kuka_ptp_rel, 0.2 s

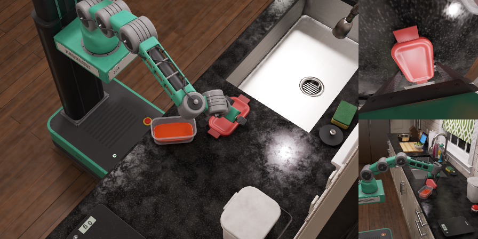R joints 14 60 -3 56 -66 58 -44, 660 54 936, 0 50 -87, -100 0 0, 110. Torso joints 528. Camera 1107 -859 2531, -31 41 -86, 78 62 2

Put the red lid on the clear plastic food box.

PTP_REL {A1 0.01, A2 0.07, A3 -0.07, A4 -0.07, A5 -0.17, A6 0.03, A7 0.15}
GRIP(70.0)
